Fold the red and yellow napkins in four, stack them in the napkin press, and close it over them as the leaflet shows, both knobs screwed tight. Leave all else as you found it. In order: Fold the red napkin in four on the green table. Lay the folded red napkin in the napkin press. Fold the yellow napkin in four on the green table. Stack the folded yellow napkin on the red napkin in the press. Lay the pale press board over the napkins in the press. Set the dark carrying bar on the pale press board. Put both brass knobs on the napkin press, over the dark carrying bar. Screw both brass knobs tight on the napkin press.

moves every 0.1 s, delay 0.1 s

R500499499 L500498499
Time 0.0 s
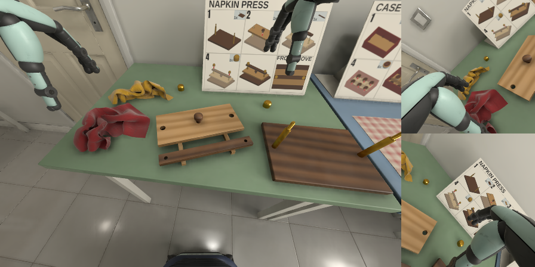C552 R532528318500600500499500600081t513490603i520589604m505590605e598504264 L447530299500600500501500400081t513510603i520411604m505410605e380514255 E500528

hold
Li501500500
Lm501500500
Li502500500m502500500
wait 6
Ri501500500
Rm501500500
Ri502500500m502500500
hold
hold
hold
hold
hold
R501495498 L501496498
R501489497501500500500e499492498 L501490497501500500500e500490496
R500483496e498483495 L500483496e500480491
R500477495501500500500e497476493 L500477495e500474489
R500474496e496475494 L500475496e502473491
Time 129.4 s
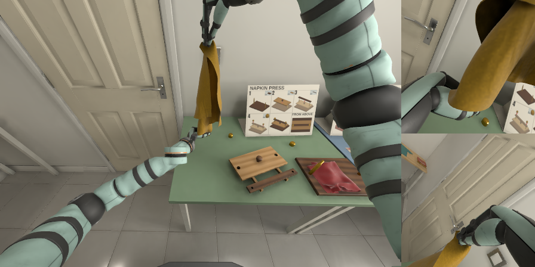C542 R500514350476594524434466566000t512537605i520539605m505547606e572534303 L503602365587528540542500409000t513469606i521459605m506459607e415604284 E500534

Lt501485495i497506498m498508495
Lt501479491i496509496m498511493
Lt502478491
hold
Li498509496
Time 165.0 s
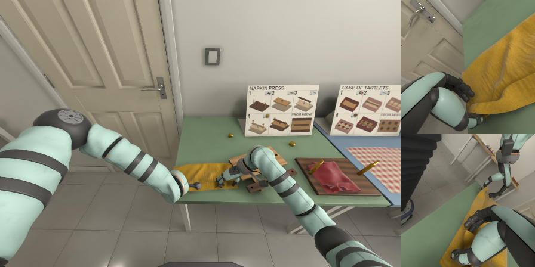C542 R526642324500600500400500497046t513510604i519570604m505569604e585614267 L469641323500600500537500407031t513483604i520439606m505439605e422548306 E500534

R502499499t500510500i501496501m500498501
R502499499t501515499i500495500m500495500 L499498498
Ri500495500m500494500 L499498498
R501498499 L499498496
R502495500t500504500i500498500m500497500 L499497494
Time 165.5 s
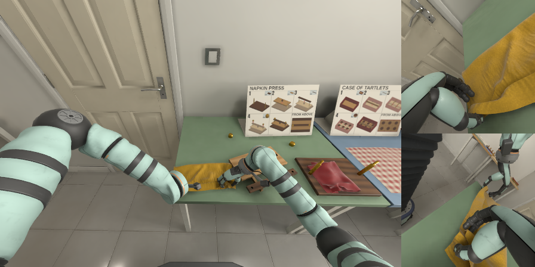C542 R527641323500600500400500497028t514524603i519564605m505565604e586614266 L469640322500600500537500407031t513482604i520439606m505439605e422548306 E500534

R501489500t500501500 L499492492
R500482499t499499501 L499486490
R500473498t499490501i501500500m500500501 L499476491
R500469499 L498469493
R500479499 L499478495
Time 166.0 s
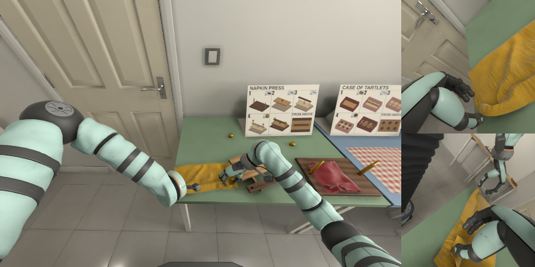C542 R527631323500600500400500497032t513518604i520563605m505564605e589609270 L468631318500600500537500407031t513482604i520439606m505439605e420540305 E500534

hold
hold
hold
hold
hold
R499498499 L499498499
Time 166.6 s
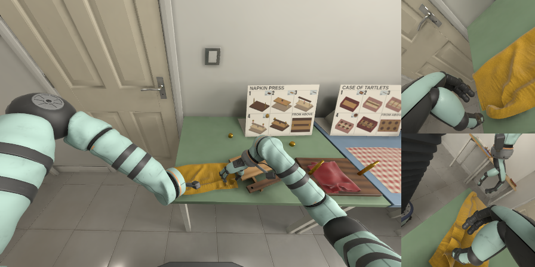C542 R527629323500600500400500497035t512515604i520563605m505564605e590608271 L468629317500600500537500407031t513482604i520439606m505439605e420539304 E500534

R498498499
L499499499
hold
hold
hold
R493499505t500496500i500505500m500504500 L507499500500513500500t500505500i500495500m500495500
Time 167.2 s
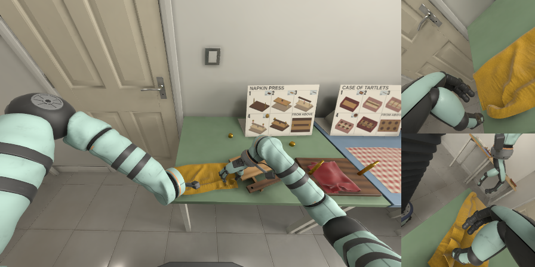C542 R527629323500600500400500497035t512515604i520563605m505564605e590608271 L468629317500600500537500407031t513482604i520439606m505439605e420539304 E500534

R486500511 L515500502500526500500t500511500i500489500m500489500
R483500514500499500500e480501514 L517500503500530500500t500512500i500488500m500488500e489504498
R483500514 L517500504500531499500e490502497
R483499513 L518500503500531499500e490501497
R484499513 L518499502500531499500e491501497
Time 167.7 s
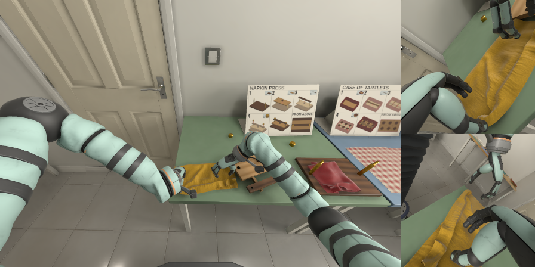C542 R519630330500600499400500496043t512512604i520568605m505567605e583608276 L477630319500600499489499401054t513494604i520427606m505427605e416540303 E500534

R485500513501499500500 L518499503500531499500e494499498
R484499513 L518499504501531499500e498497499
R484499514 L518500503500531499500e503495500
R484500514 L518500503500531499500e509492501
R484500513 L518499503500531499500e514491502
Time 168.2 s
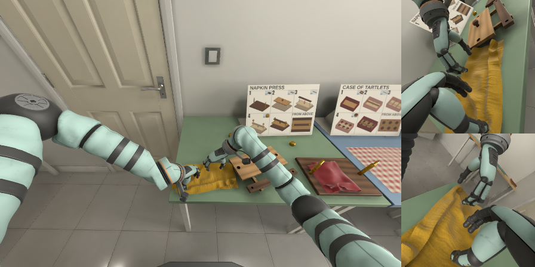C542 R509630339500600499400500495044t512512604i520568605m505567605e571605284 L488631321500600500431500427056t513495604i520427606m505426605e416537303 E500534

R484499513501499500500 L518499503500530500500
R484499513 L518499503500530500500
R485500513 L518499503500531499500
R485500513 L518499503500530499500
R485499512500499500500 L517499502500528500500
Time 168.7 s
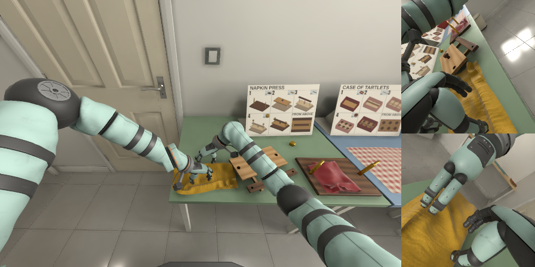C542 R501631346500600500400500494044t512512604i520568605m505567605e563601289 L497631323500600500404500473056t513495604i520427606m505426605e427532304 E500534

R491498506 L510499501500517500500
R497498501501500500500
L500498498
L500498498500500500500
hold
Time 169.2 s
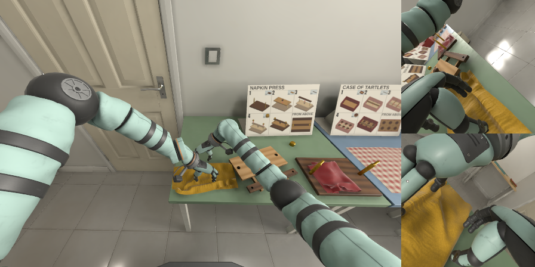C542 R498631349500600500400500493044t512512604i520568605m505567605e558598292 L500631324500600500400500493056t513495604i520427606m505426605e437530304 E500534

hold
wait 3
R501498499
hold
hold
hold
